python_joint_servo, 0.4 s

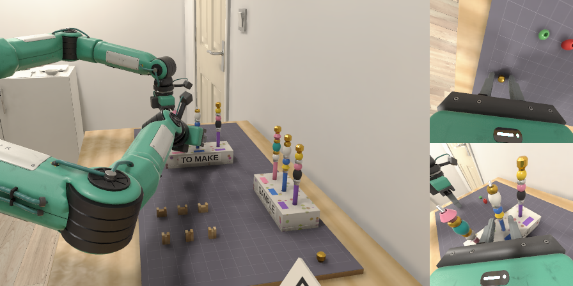R joints 72 21 -85 97 -144 31 -138, 652 141 83, 51 76 -40, 83 -56 -1, 30. L joints 93 64 -102 97 -90 81 -138, 584 418 27, 0 0 -100, 15 -99 0, 32. Torso joints 550. Base. Camera 497 -869 450, 19 92 -35, 98 -20 0
right.servo_j([1.256, 0.361, -1.489, 1.698, -2.519, 0.535, -2.410])
right.gripper.move(0.030)
left.servo_j([1.630, 1.115, -1.781, 1.700, -1.569, 1.408, -2.404])
left.gripper.move(0.032)
torso.move(0.550)
base.move(0.000, 0.000, 0.000)

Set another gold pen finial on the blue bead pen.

right.servo_j([1.259, 0.361, -1.490, 1.698, -2.515, 0.536, -2.411])
right.gripper.move(0.000)
left.servo_j([1.629, 1.112, -1.780, 1.696, -1.567, 1.408, -2.406])
left.gripper.move(0.000)
